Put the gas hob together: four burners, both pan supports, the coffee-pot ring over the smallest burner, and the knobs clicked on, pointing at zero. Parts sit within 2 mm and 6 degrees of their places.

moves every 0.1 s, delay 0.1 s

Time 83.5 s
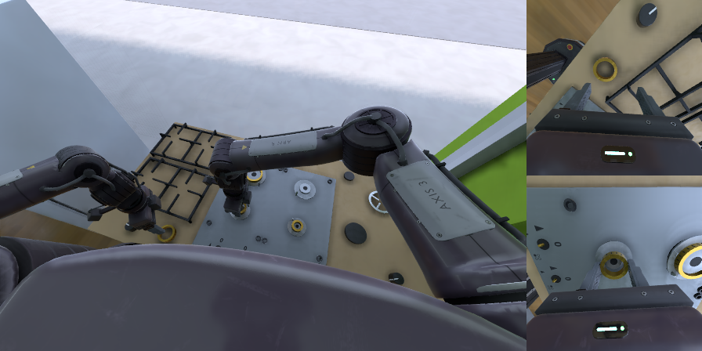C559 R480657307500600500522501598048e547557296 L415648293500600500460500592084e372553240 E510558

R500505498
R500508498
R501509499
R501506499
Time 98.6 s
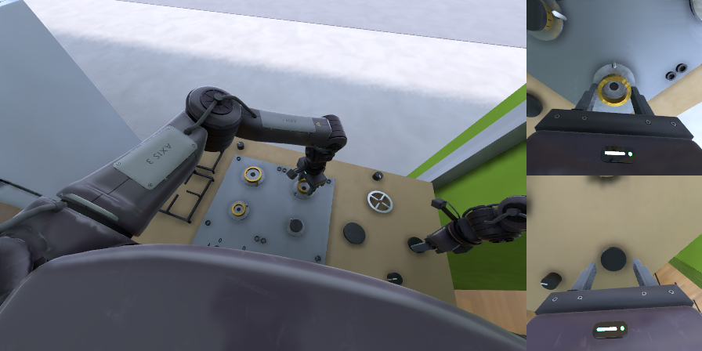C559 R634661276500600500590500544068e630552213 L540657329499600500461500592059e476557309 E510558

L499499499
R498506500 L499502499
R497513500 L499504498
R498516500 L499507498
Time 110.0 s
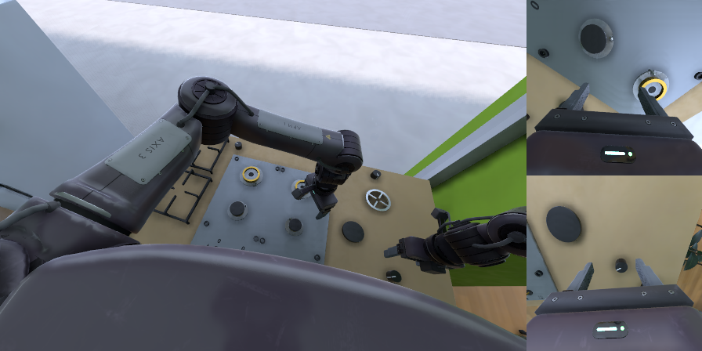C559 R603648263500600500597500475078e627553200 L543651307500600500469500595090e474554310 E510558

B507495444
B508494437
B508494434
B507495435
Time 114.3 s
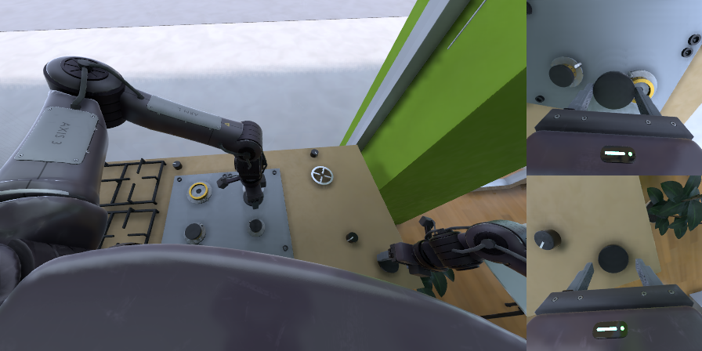C559 R604661262500600500597500476078e628553203 L487654317500600500478500598075e426548314 E510558

L440499509500503500500
L441498509500503500500e451501472
L441499509500503500500e455504469
L441500509500503500500e460505467
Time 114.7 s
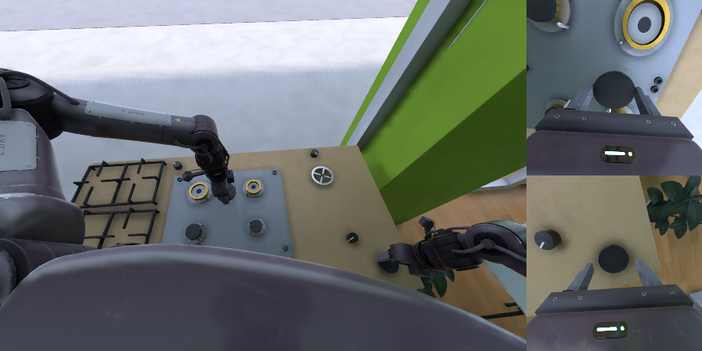C559 R605661262500600500597500476078e629552203 L462653321500600500483500599075e403546303 E510558

L443501509e464508466
L452503507500502501500
L464504505
L481503503
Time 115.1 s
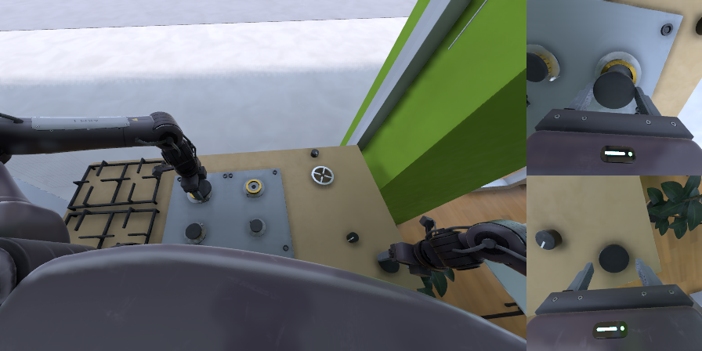C559 R605660262500600500597500476078e629553203 L439654325500600500486500599075e388548289 E510558

hold
L500499499
hold
hold
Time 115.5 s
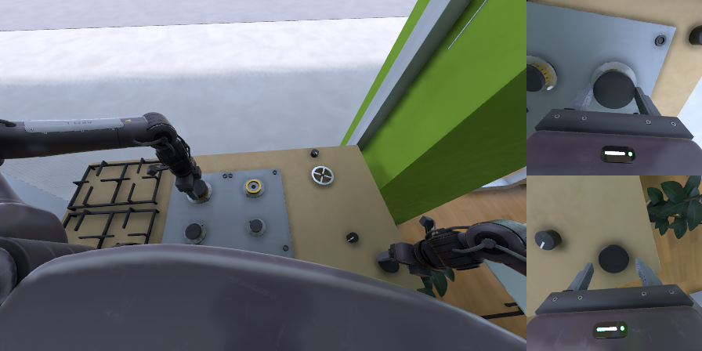C559 R605661262500600500597500476078e629553203 L436655325499600500486500599075e385549286 E510558

hold
L500499499
hold
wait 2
L500499499
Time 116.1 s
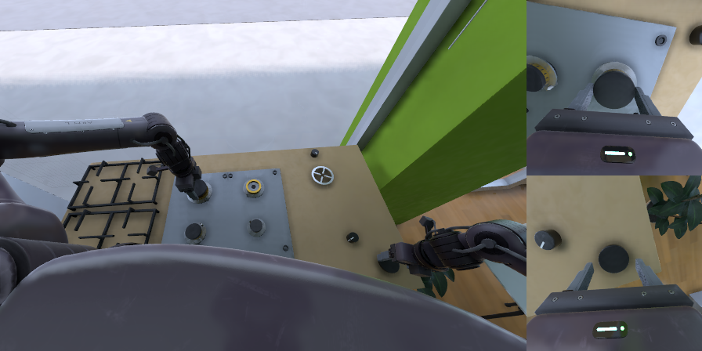C559 R605661262500600500597500476078e629553203 L436655325499600500486500599075e385549286 E510558

R500500499
L500499499
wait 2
R500507500 L501502499500500499500
R500514500 L501505499
R500516500 L500507500501500499500
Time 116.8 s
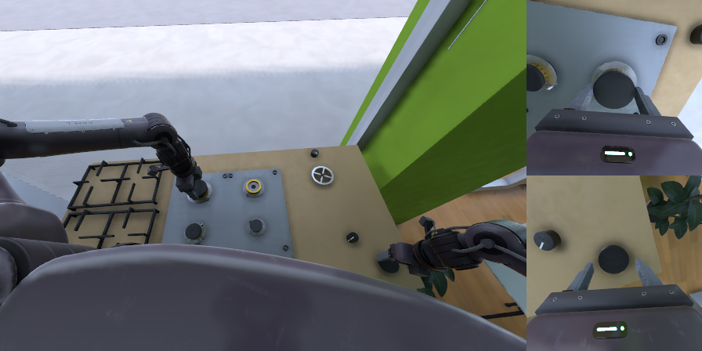C559 R605662262500600500597500476078e629553204 L436655326500600500486500599075e386549287 E510558

R500514500 L500507500
R499508499 L499505499
L500502499500500500500
hold
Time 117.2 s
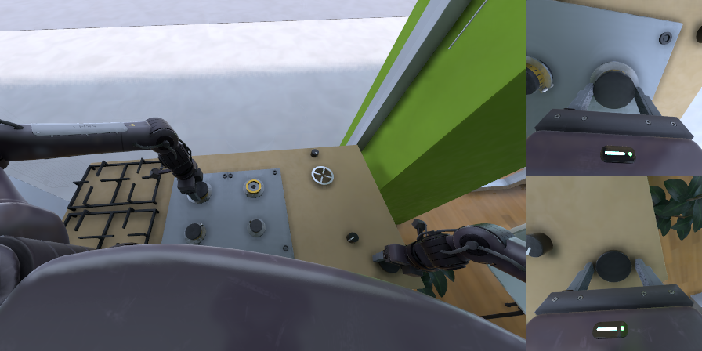C559 R605668262500600500597500476078e630553209 L436658325501600500487500599075e386550287 E510558

hold
hold
R500500500500500500480 L499502499500500500513
hold
hold
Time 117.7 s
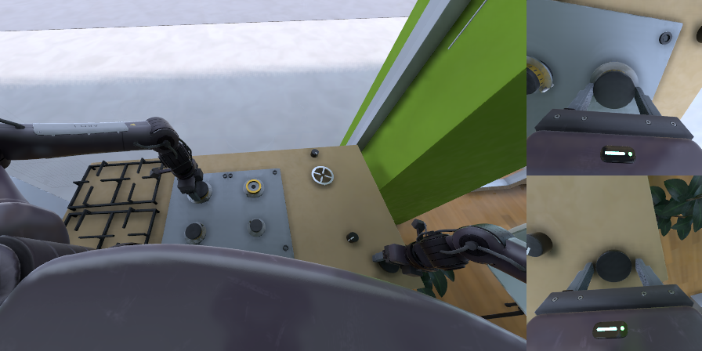C559 R605668263500600500597500476078e630553209 L437658326501600500487500599075e386550288 E510558

hold
L500499499
hold
hold
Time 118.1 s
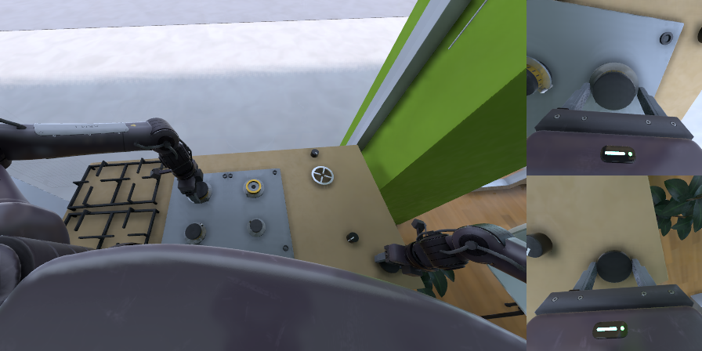C559 R605668263500600500597500476063e630553209 L437659326501600500487500599088e386550287 E510558

hold
R499494499 L499494499
R498485500 L499485499
R488478506 L487480500
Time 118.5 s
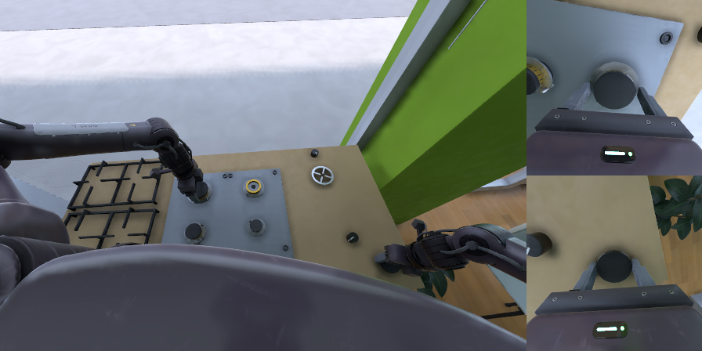C559 R605667262500600500597500476063e630553208 L436658325501600500487500599088e386550287 E510558

R472476515 L465481503
R458478524500500500500 L448486506500501500500
R448482530 L438491508
R445487532 L435494509500501500500
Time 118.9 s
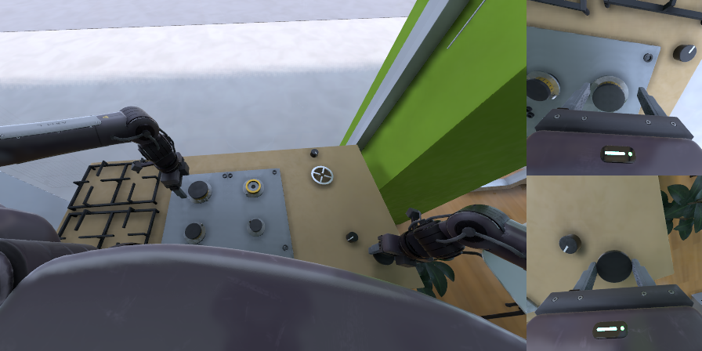C559 R594658270500600500597500476063e631552217 L423650328501600500487500599088e379549278 E510558

R445490532 L434496508
R445493531 L435497507500501501500
R445495531 L436497506500502501500
R445497531 L436498507
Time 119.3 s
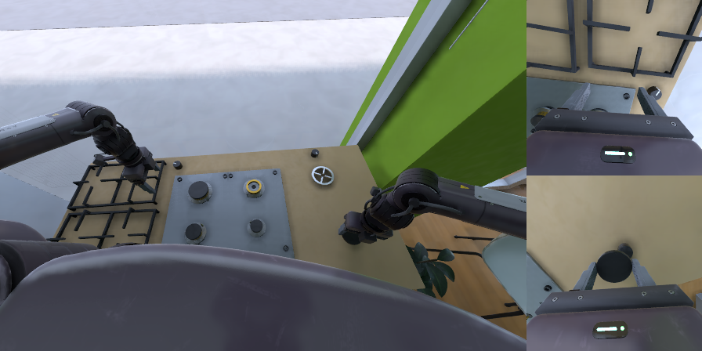C559 R570654283500600500597500476063e627553248 L395648331501600500489500599088e375550266 E510558

R445498531 L436500507501501500500
R445498532 L440501507e504497512
R445499531 L447501506500501501500
R446499531 L459501505
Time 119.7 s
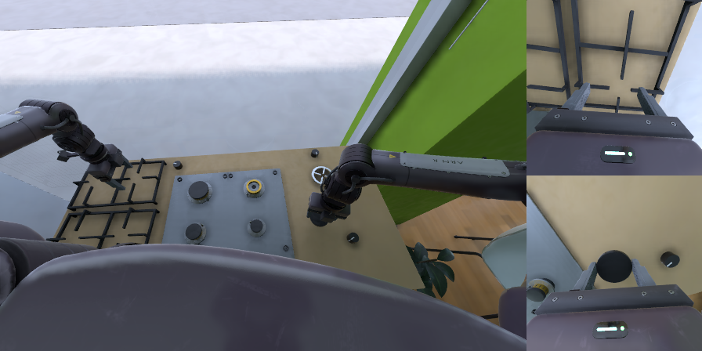C559 R546653298500600500597500476063e609556275 L367649334501600500490500600088e375550266 E510558

R446499531 L472503502
R446499531 L485501501501501501500
R447499531
R446499531 L500498499
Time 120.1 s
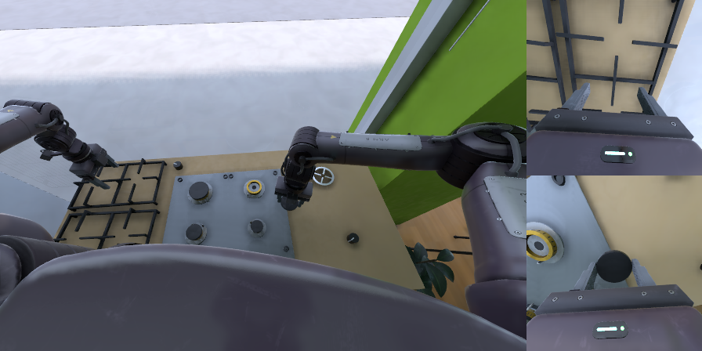C559 R522654312500600499597500476063e587559290 L353651336501600500492500600088e378551271 E510558

R446500531
R452502528501500501500
R462503522
R477503514
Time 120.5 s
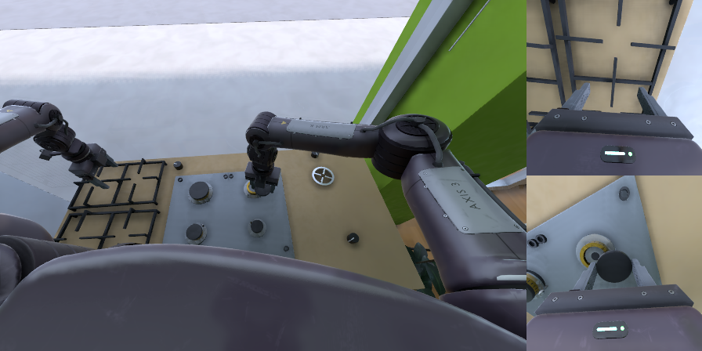C559 R498655326500600499597500476063e561561295 L353651336500600500492500600088e378551272 E510558

R492501506
R500500500
hold
R502500498
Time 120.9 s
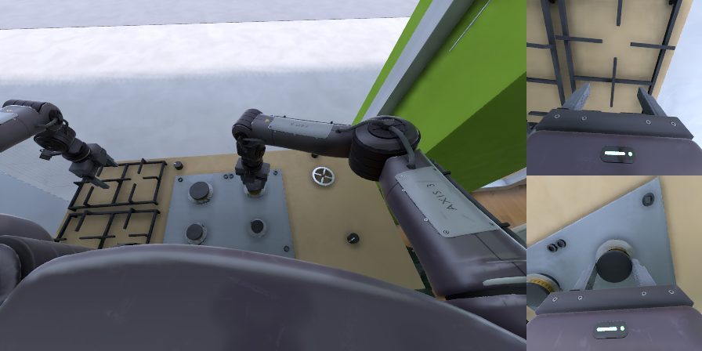C559 R492656330499600500597501476063e553562295 L353651336500600501492500600088e378551271 E510558

hold
R501499499
L501499498
hold
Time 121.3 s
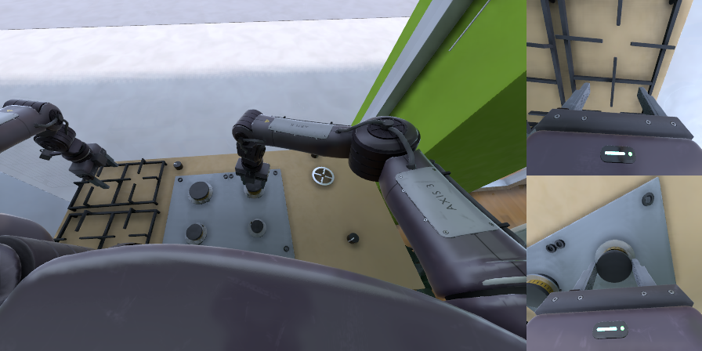C559 R492656330499600500597501476063e553562295 L353651336500600500492500600088e378551272 E510558

hold
L502498498
R502498498 L503498498
hold
R502499498
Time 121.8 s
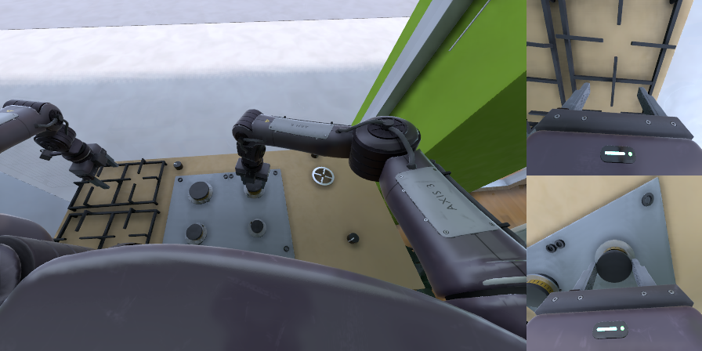C559 R492656330499600500597501476063e553562295 L353651336500600500492500600088e378551271 E510558

hold
R501499498
L501499498500500500460
R501501498 L501505497500499500460
R501504498 L501512497500499500460
